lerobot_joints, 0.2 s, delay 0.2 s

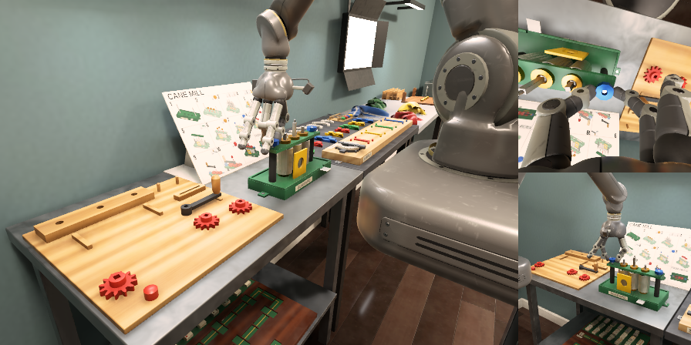R joints 35 25 20 111 -25 54 -126, 535 -149 159, 0 2 -100, -21 98 2, 26, tips 0 -26 175, 30 107 171, 0 24 177, -30 113 166. Torso joints 761. Base. Camera 26 496 384, 61 -70 -37, -75 -66 0
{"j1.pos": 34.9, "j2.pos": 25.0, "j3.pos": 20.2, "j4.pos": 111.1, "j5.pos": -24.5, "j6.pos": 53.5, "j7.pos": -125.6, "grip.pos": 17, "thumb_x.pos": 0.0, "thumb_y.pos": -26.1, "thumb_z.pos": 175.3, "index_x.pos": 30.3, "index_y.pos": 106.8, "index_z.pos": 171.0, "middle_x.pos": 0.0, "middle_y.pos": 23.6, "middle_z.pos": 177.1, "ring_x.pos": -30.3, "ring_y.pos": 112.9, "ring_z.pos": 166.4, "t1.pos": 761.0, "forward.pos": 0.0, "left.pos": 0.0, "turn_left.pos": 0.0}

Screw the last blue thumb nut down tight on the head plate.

{"j1.pos": 26.6, "j2.pos": 23.5, "j3.pos": 10.3, "j4.pos": 111.8, "j5.pos": -18.2, "j6.pos": 51.8, "j7.pos": -82.6, "grip.pos": 8, "thumb_x.pos": 0.0, "thumb_y.pos": -8.0, "thumb_z.pos": 168.8, "index_x.pos": 30.3, "index_y.pos": 107.6, "index_z.pos": 170.5, "middle_x.pos": 0.0, "middle_y.pos": -2.9, "middle_z.pos": 166.4, "ring_x.pos": -30.3, "ring_y.pos": 101.7, "ring_z.pos": 173.4, "t1.pos": 761.1, "forward.pos": 0.0, "left.pos": 0.0, "turn_left.pos": 0.0}
